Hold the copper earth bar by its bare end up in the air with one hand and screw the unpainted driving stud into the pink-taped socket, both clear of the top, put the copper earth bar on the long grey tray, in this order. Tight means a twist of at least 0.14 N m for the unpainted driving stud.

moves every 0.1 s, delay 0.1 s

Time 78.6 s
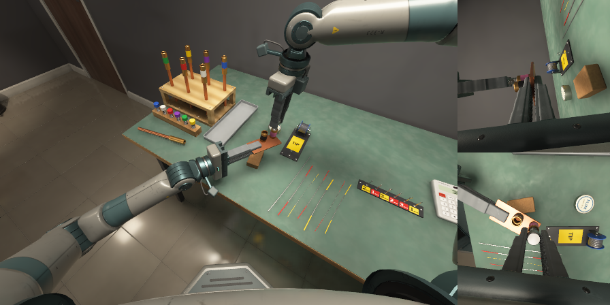C551 R536601358499600499574502568023e613520324 L524616349589501545499600499006e391634278

R499498499499570500500
R499498499499571500500
R499498499499571500500e495487498
R499497499499570500500
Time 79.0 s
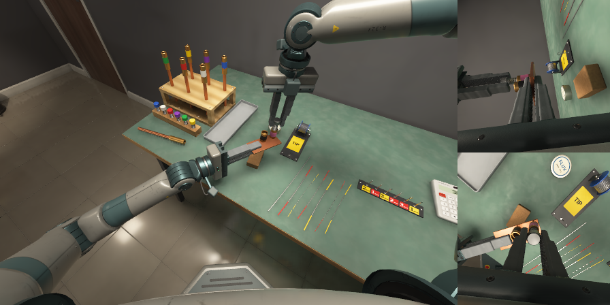C551 R536601358499600499600501491023e612516323 L524616349589501545499600499006e391634278

R499497499499570500500
R500497499499570500500e495486497
R500498499499570500500
R500498499499570500500
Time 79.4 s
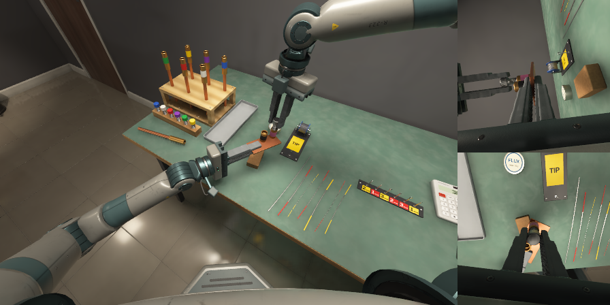C551 R536601358499600499560500420023e610511322 L524616349589501545499600499006e391634278

R499498499499567500500e492484497
R499498499499547500500
R499498499500525500511
hold
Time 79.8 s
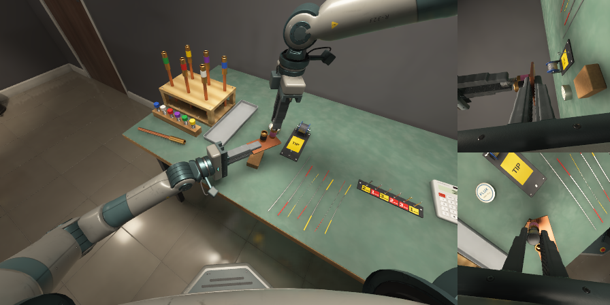C551 R536602358499600499495499400025e607506321 L524616349589501545499600499006e391634278

R500500498
hold
R500500498500496500500
R500499499500477501500
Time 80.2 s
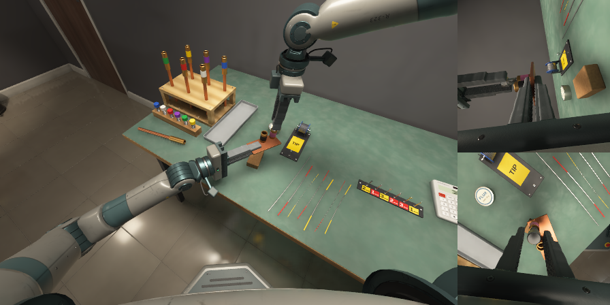C551 R536602358499600499492499400034e607505321 L523617349589501545499600499006e391634278

R500499499500455501500
R500499499501438501500
R500499499502432501500e504516505
R500499498502430500500
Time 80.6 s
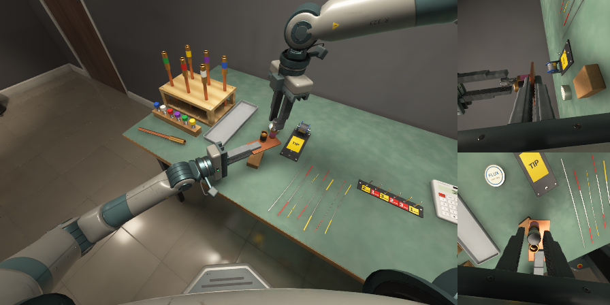C551 R536602358498600499542500409034e609509321 L523616349589501545499600499006e391634278

R500499498502430500500
R499499498501430500500
R500499499501430501500e504516504
R500499499501430501500
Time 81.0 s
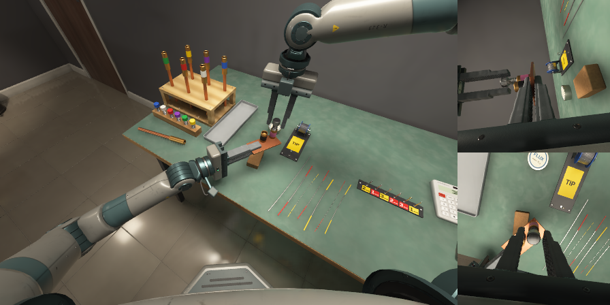C551 R536602358499600499595501470034e611514323 L523616349589501545499600499006e391634278

R500499499501430501500
R499499499501430501500e502513504
R500499499501430501500
R499499499501430501500
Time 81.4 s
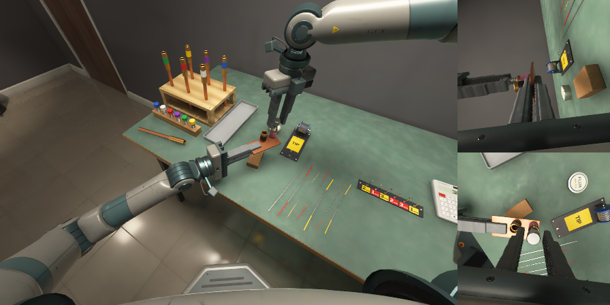C551 R536602358498600498586502551034e613519323 L523616349589501545499600499006e391634278

R500499499502430501500e501512503
R500500499502430501500
R500499499502430501500
R500499498501430500500e501511503
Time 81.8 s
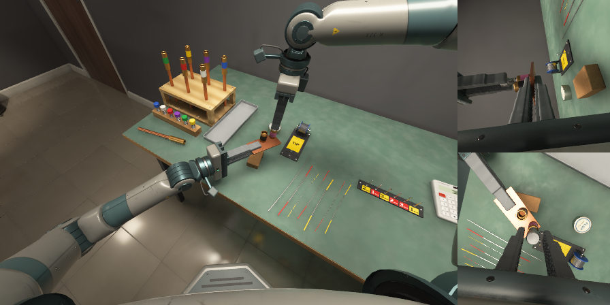C551 R536601359498600499520501598034e614523324 L523616349589501545499600499006e391634278

R499499498501429500500
R499499499501429500500
R499499499501430501500e500510503
R500499499501430501500
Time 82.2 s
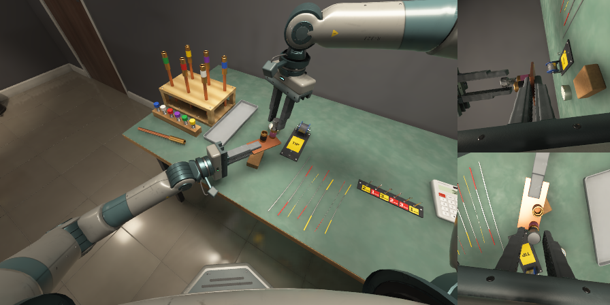C551 R536602358499600499441500580034e614527325 L523616349589501545499600499006e391634278

R500499498501430501500
R500499498501430500500e499510503
R499499499502430500500
R499499499502430500500e499507502
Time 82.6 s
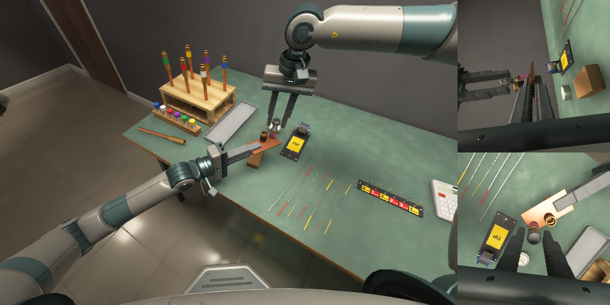C551 R536602358499600499401499511034e615530325 L523617349589501545499600499006e391634278

R499499499501430501500
R500499499501430501500
R500499499501434501500e499507502
R500499499501453500500
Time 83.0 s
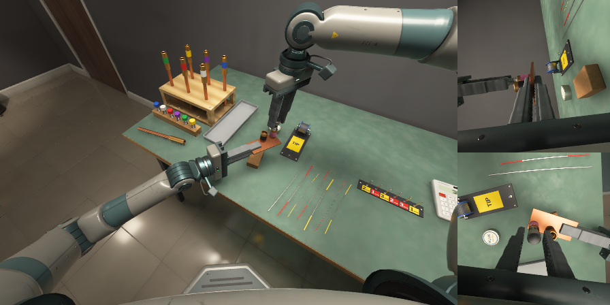C551 R536601358498600499425498434034e615533326 L523616349589501545499600499006e391634278

R500499499501475500500
hold
hold
hold
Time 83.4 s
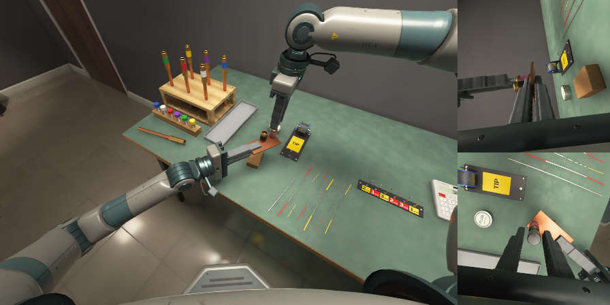C551 R536602358498600499450498414034e615534326 L523616349589501545499600499006e391634278

hold
R499498498500500500466
R499498498500504500500
R499499499500523499500
R500499499499545499500
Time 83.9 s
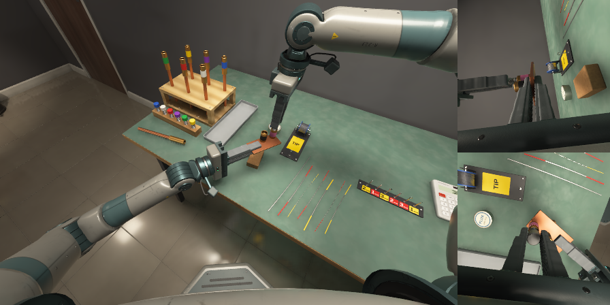C551 R536602358498600499447498415023e615533326 L523616349589501545499600499006e391634278

R500499499499562499500e498494500
R500499499499568499500
R500498499499570499500
R499498499499570499500e498492500
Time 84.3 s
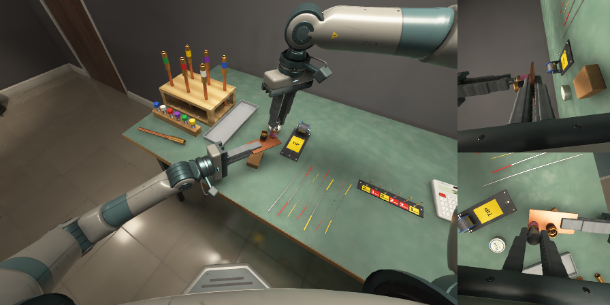C551 R536602358499600499405498469023e615532326 L524616349589501545499600499006e391634278

R499498499499570500500
R499498499499570500500e498490499
R500499498498570500500
R500498499498571500500
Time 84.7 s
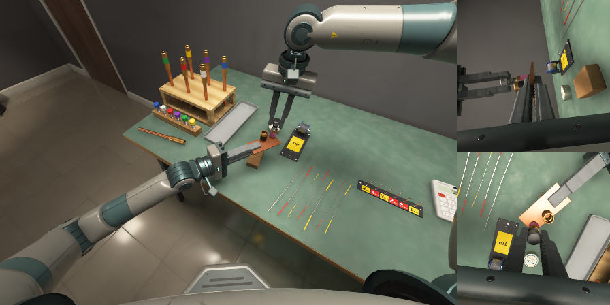C551 R536602358499600499413500549023e614529325 L524616349589501545499600499006e391634278

R499498499499571500500e499490498
R500498499499570500500
R499498499499570500500
R499498499499570500500e498492499
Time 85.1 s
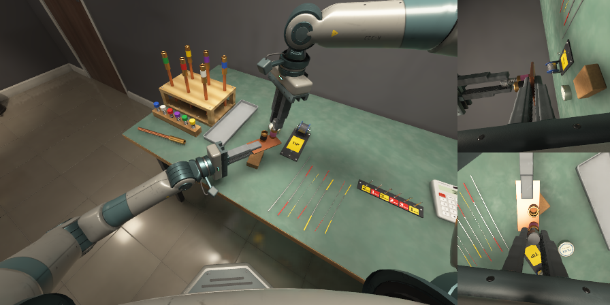C551 R536602358499600499478501598023e614525325 L524616349589501545499600499006e391634278

R500498499499570500500
R500498499499570500500e497488498
R500498499499570500500
R499498499499571500500
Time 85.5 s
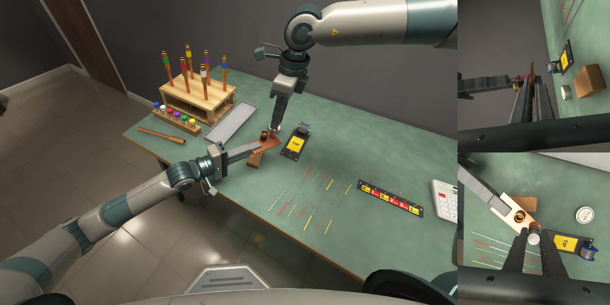C551 R536602358499600499558502582023e613522324 L524616349589501545499600499006e391634278

R499498499499571500500e497488498
R499498499499570500500
R499497499499570500500
R499498498499570500500e496488498
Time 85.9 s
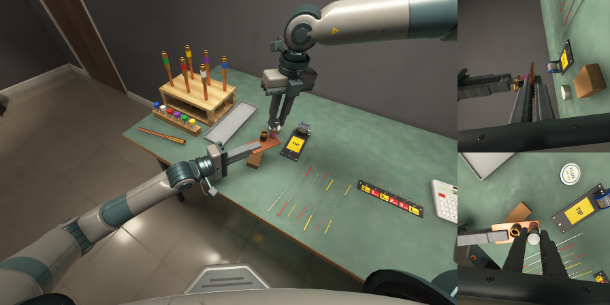C551 R536602359499600499599501512023e612518323 L523616349589501545499600499006e391634278

R500498498499570500500
R499498498499570500500
R499497499499570500500e494486497
R499497499499571500500
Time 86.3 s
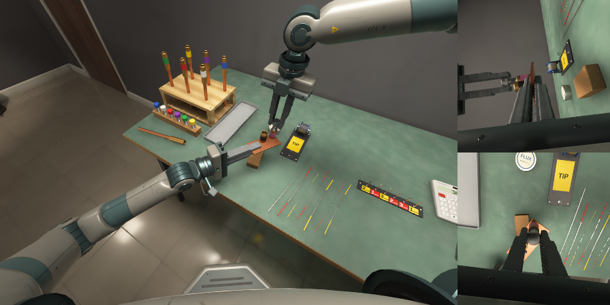C551 R536602358499600500576500435023e611514323 L523616349589501545499600499006e390634278

R500498499499571500500
R499498499499567500500e493485497
R500498499499547501500
R500498499500525501511
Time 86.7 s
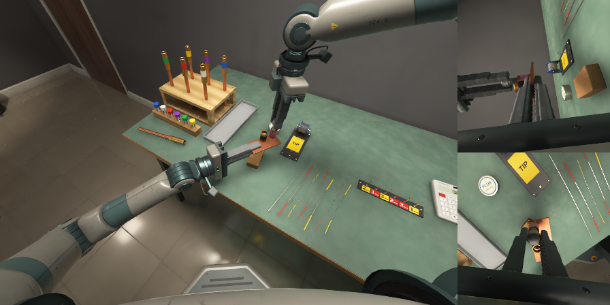C551 R536602358499600499504499400023e608508321 L523616349589501545499600499006e391634278

R500499499
hold
hold
R499500499500496500500
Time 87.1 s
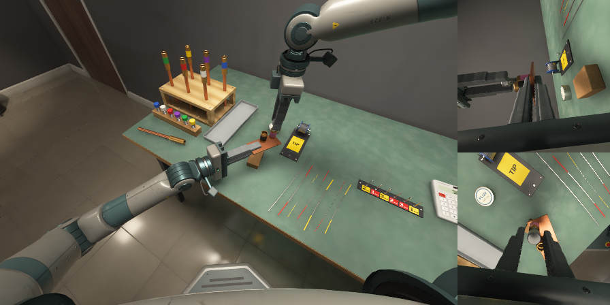C551 R536602358498600500491499400034e608506321 L523616349589501545499600499006e391634278

R499499499500476500500
R499499499501454500500
R500499498501438500500e504515505
R500500498502432500500
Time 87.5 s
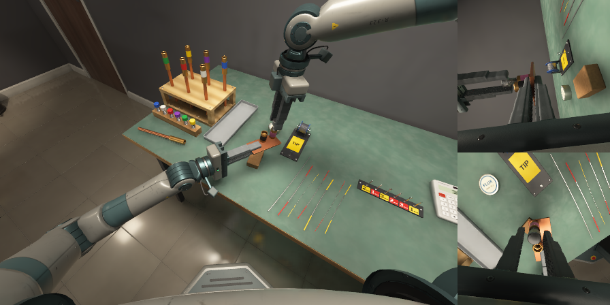C551 R536602359498600499523500403034e609508321 L523616349589501545499600499006e391634278

R500499498502430501500
R500499499501430501500
R500499499501430501500e504515504
R500499499501430500500
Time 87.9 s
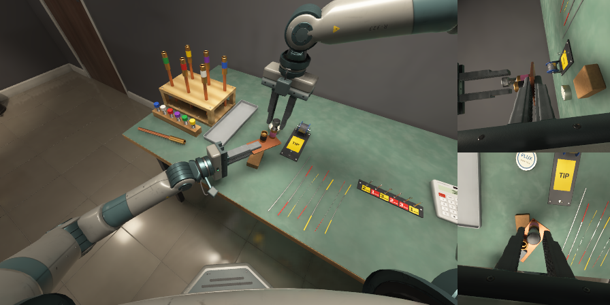C551 R536602358498600499587501451034e611514322 L523616349589501545499600499006e391634278

R499499499502430501500
R499499498502430501500e503514503
R499499499502430501500
R500499499502430500500
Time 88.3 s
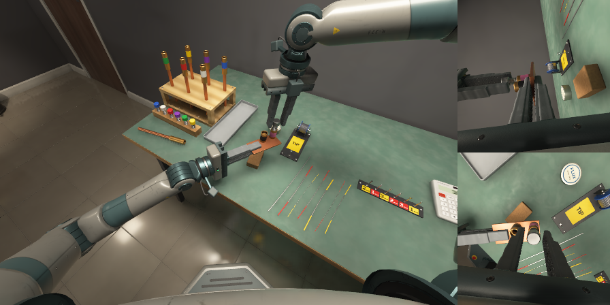C551 R536602358498600499595502532034e613518323 L523616349589501545499600499006e391634278

R500499499501430500500e501512504
R500499499501430501500
R500499498501430501500
R499499498501430501500e501511503
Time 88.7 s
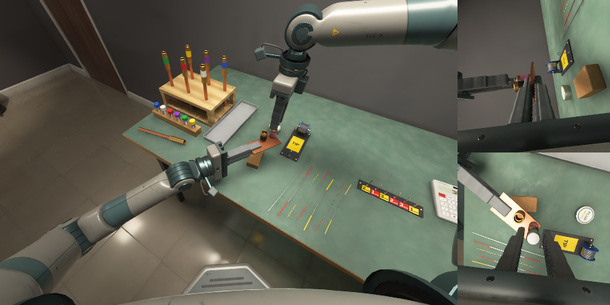C551 R536602358498600499540502592034e614522324 L524616349589501545499600499006e391634278

R500500498502430500500
R499499499502430500500
R499499499501430500500e500510503
R500499499501430500500
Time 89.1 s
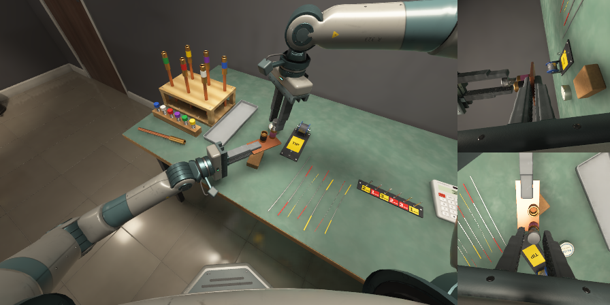C551 R536602358498600499459500591034e614526325 L523616349589501545499600499006e391634278

R500499499501430501500
R500499499501429501500e500508502
R500499499501429501500
R499498499502430500500
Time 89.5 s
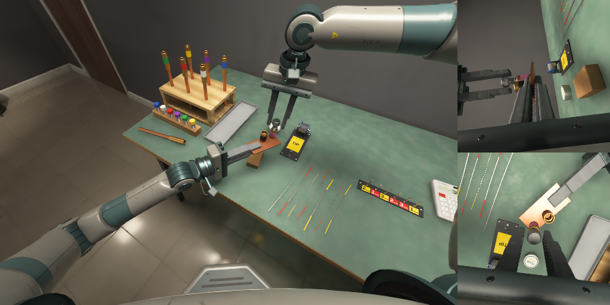C551 R536602358498600498405499531034e615530325 L523616349589501545499600499006e391634278

R499499498502430500500
R500499498502430500500e498509503
R500499499501430500500
R500499499501434501500
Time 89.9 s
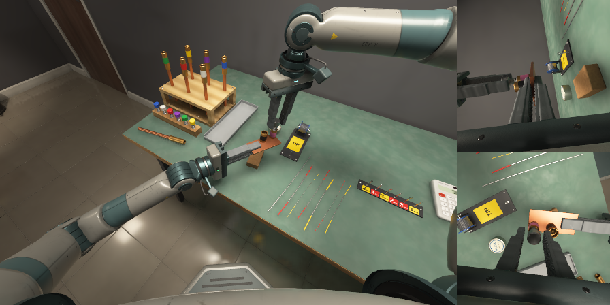C551 R536602358499600499413498450034e615532326 L523616349589501545499600499006e391634278

R499499499501453500500e499506502
R500499499501475500500
hold
hold
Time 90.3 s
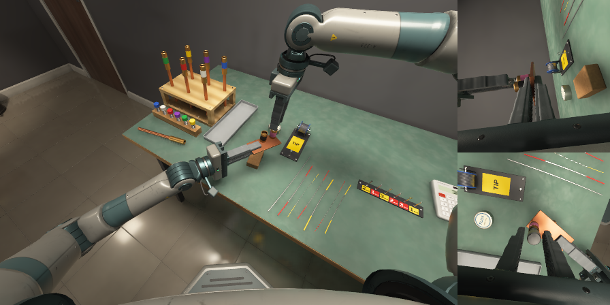C551 R536602358499600499449499414034e615534326 L523616349589501545499600499006e391634278

hold
hold
R499499499500500500466
R499500499500504500500
R499500499500523500500
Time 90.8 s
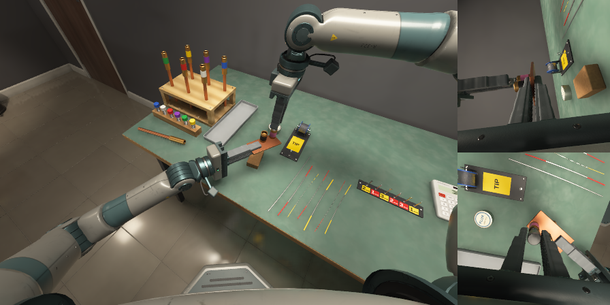C551 R536602358499600499450499414023e615534326 L523616349589501545499600499006e391634278

R500499499499546500500e498495500
R500499499499562500500
R500499499499568500500
R499499499499570499500e498492500
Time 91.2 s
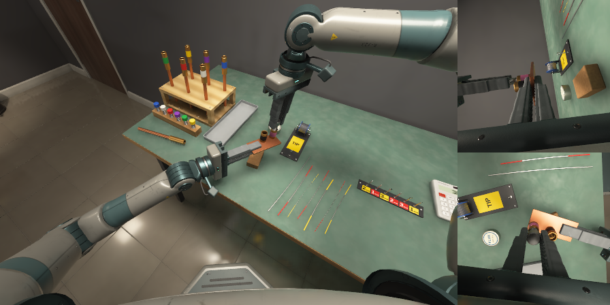C551 R536602358499600499413498450023e615533326 L524616349589502545499600499006e391634278

R499499499499570499500
R499499499499570500500
R500499499500570500500e498492499
R500499499500570500500
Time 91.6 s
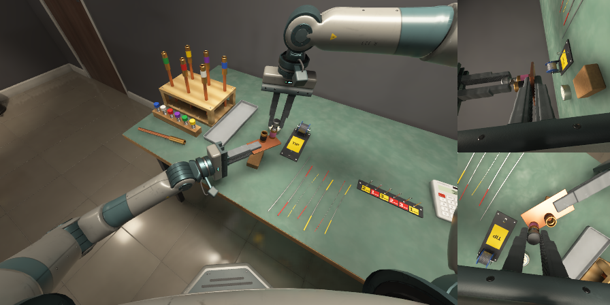C551 R536603358499600499405499531023e615530326 L524617349589502545499600499006e391634278

R500498499499570500500
R499498499499570500500e497490499
R499498499499571500500
R499498499500571500500
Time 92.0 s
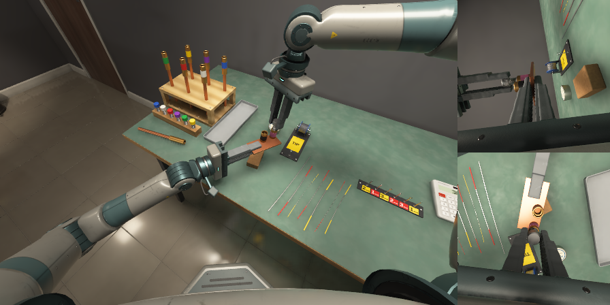C551 R536602358499600499458501591023e614527325 L524616349589502545499600499006e391634278

R500498499500570500500
R500499499500570500500e497491499
R500499499499570500500
R500498500500570500500
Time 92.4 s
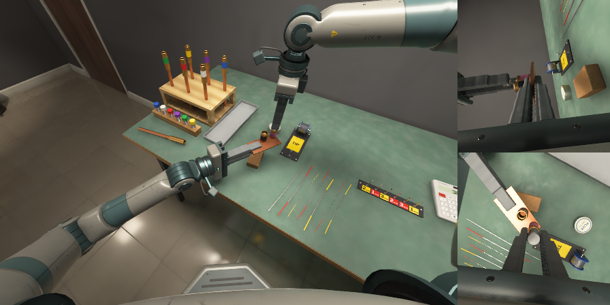C551 R536602358499600499540501592023e613524325 L524616349589501545499600499006e391634279

R500498499499570499500e496489499
R500498499500570499500
R499498499500571499500
R499499499500570499500e495489499
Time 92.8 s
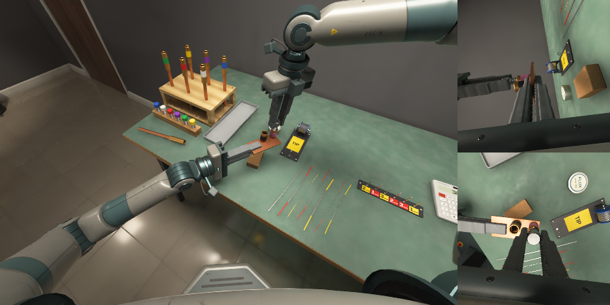C551 R536602358499600499595501532023e612520324 L524616349589501545499600499006e391634278

R499499499500570500500
R500498499499570500500e494486498
R500498499499570500500
R500498499499570499500
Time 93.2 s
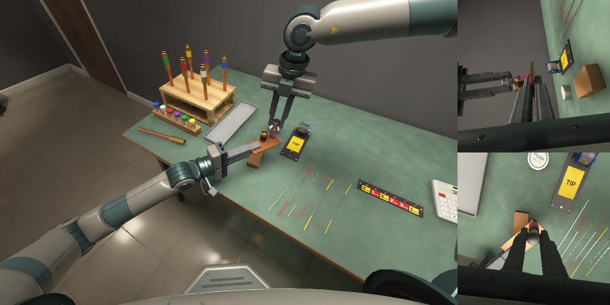C551 R536602358499600499587501452023e611516323 L523616349589501545499600499006e391634278

R499498499499571499500e492485498
R499498499499571499500
R499498499499567500500
R499499499500547500500
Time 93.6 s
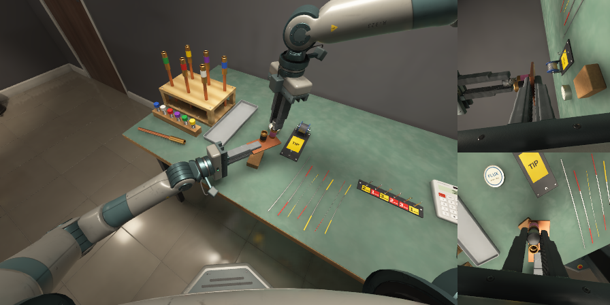C551 R536602358499600499523499403023e609510322 L523616349589501545500600499006e391634278

R500499499500525500511
R500499499
R500500499
hold
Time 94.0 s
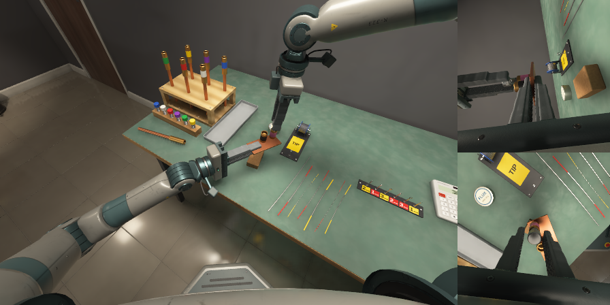C551 R536602359499600499491499400034e608508321 L523616349589501545499600499006e391634278

R500500498500496500500
R500499498500476500500
R500499498501454500500e503510503
R500499499501438501500
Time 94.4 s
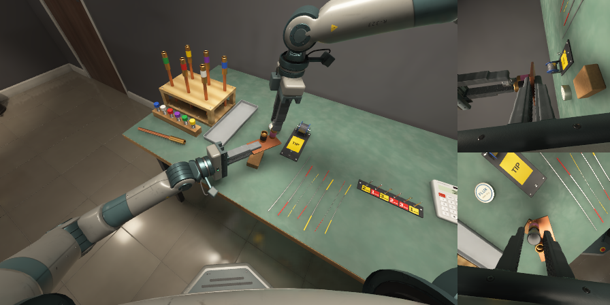C551 R536603358499600499506499400034e608509322 L523616349589501545499600499006e391634278

R500499499501432501500
R499499499501430501500
R499499499502430500500e504514504
R500499498501430500500
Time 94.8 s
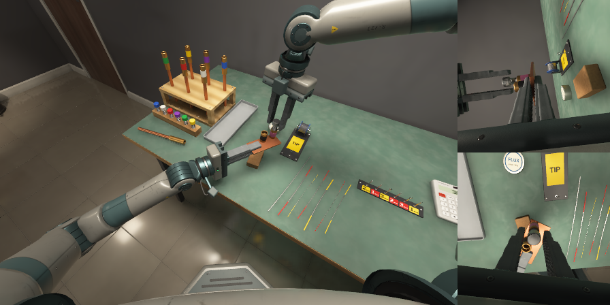C551 R536603358499600499576500434034e611514323 L523616349589501545499600499006e391634278

R500499499501430501500
R500499499501430501500e503513503
R499499499501430501500
R499499498502430500500
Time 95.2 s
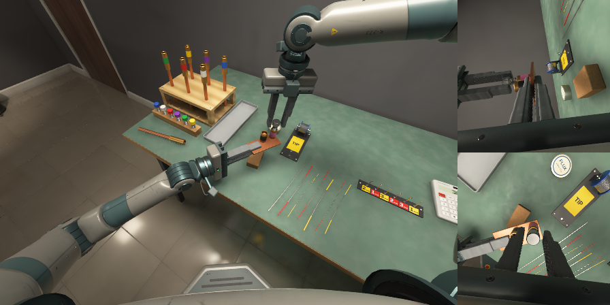C551 R536603359499600499599502512034e612518323 L523616349589501545499600499006e391634278

R499499498502430500500e502512503
R500499499501430501500
R500499499501430501500
R500499499501430501500e501512503
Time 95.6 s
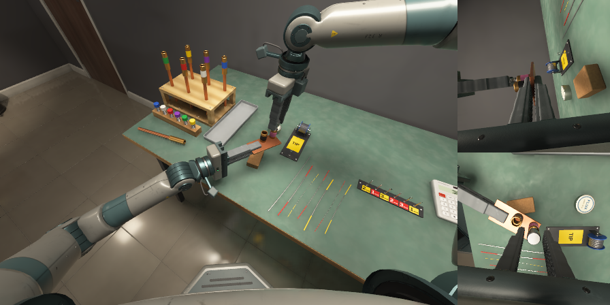C551 R536603358499600499558501581034e613522324 L523616349589501545499600499006e391634278

R500499499501430500500
R500499499501430500500
R499499499501430500500e500510503
R499500499501430501500
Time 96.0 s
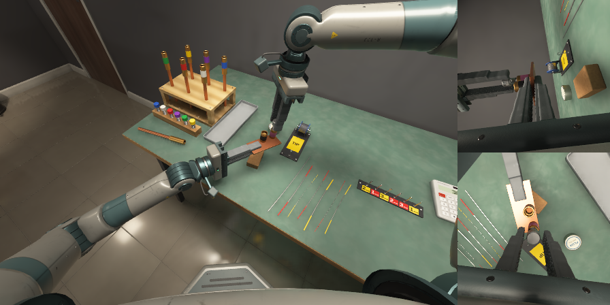C551 R536603358499600499479500598034e614526325 L523616349589501545499600499006e391634278

R499499499501430501500e500508502
R500499499501430501500
R500499499501430500500
R500499498502430500500e500508502
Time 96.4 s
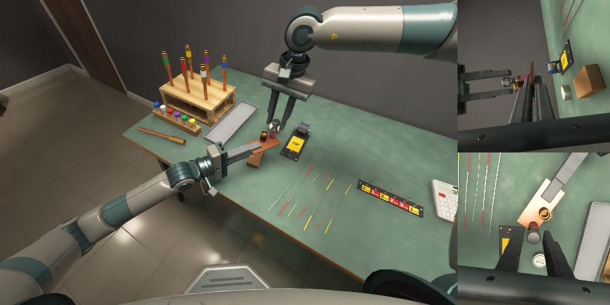C551 R536603359498600499413499550034e615529325 L523616349589501545499600499006e391634278

R499499498502429500500
R499499498501429500500
R500499499501430500500e498509503
R500499499501430500500
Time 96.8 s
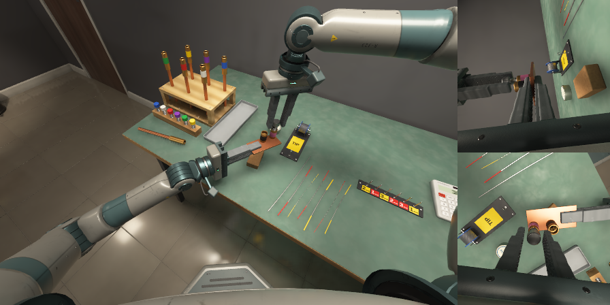C551 R536603358498600499405498469034e615532326 L523616349589501545499600499006e391634278

R500499499501434501500
R499499499501453500500
R500499499501475500500
hold
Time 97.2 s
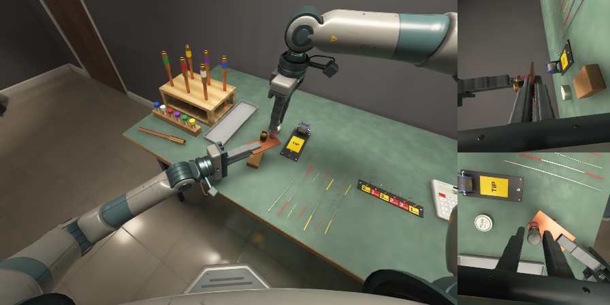C551 R536603358498600499447498416034e615535326 L523616349589501545499600499006e391634278

hold
hold
hold
R499499499500501500466
Re498498501
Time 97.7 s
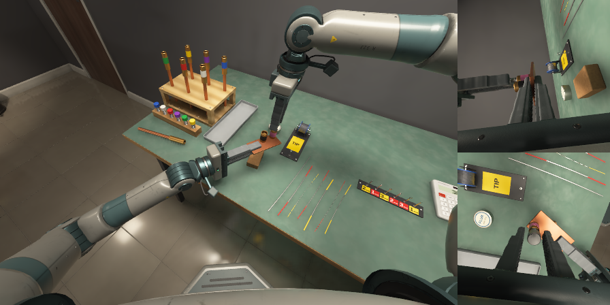C551 R536603358498600499450499413034e615535326 L523616349589501545499600499006e391634278

R500498499500500500500
hold
R500498499500512500500
R500499499499535500500
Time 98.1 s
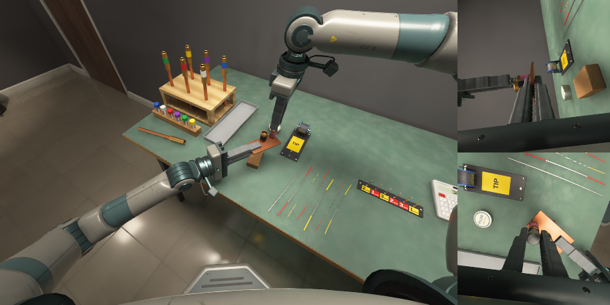C551 R536603358498600499450498414023e615535326 L524616349589501545499600499006e391634278

R499499499499555500500e498494500
R499499499499566499500
R499498499499569499500
R499498499499570500500e499492499
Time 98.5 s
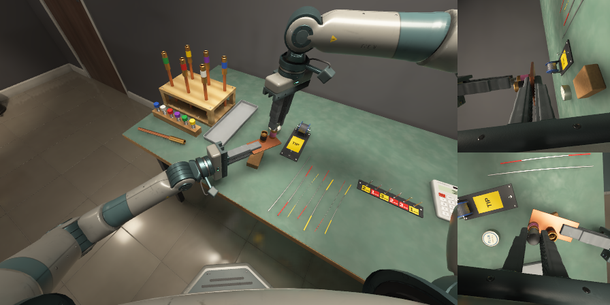C551 R536603358499600499413498450023e615533326 L523616349589501545499600499006e391634278

R500498499499570500500
R500498499499570500500
R500498499499570500500e499493499
R499498499499570501500
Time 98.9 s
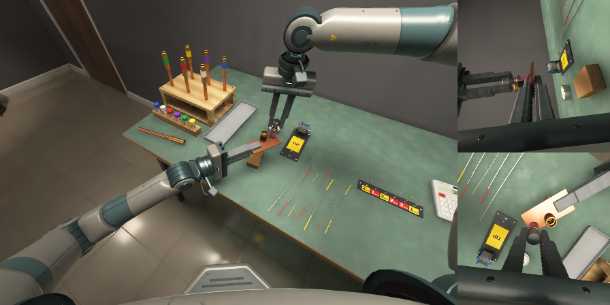C551 R536603358499600499405499531023e614530326 L524616349589501545499600499006e391634278

R499498499499570501500e499491498
R499498499499570500500
R499498499499571500500
R500498499499571500500e498491499
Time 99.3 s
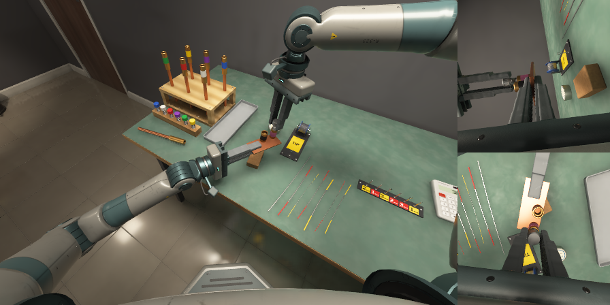C551 R536603358499600499459500591023e614527325 L524616349589501545499600499006e391634278

R500498499499570500500
R500498499499570500500
R499498499500570500500e498490498
R499498499500570500500
